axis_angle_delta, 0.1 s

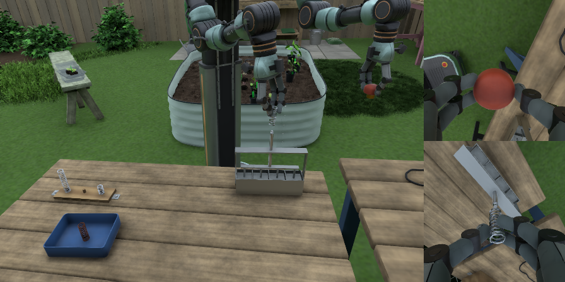R 598 -195 283, 19 8 -98, -39 92 0, 8, tips 0 -13 145, 12 11 146, -12 14 147. L 598 195 269, 0 0 -100, 96 -28 0, 38, tips 0 29 146, 12 -26 146, -12 -26 146. Base. Camera 1196 -645 618, -79 35 -50, 43 90 -4

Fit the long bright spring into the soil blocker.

right position: 0.0 0.0 -1.0; rotation: 0.65 -0.76 0.00 3.1; gripper: 0.0; thumb: 0.0 1.0 -0.4; index: 0.0 -0.7 -0.3; middle: 0.0 -1.0 -0.4
left position: 0.0 0.0 0.0; gripper: 2.3; thumb: 0.0 -1.9 -0.6; index: 0.0 1.2 -0.3; middle: 0.0 1.2 -0.3
base: 0.0 0.0 0.0
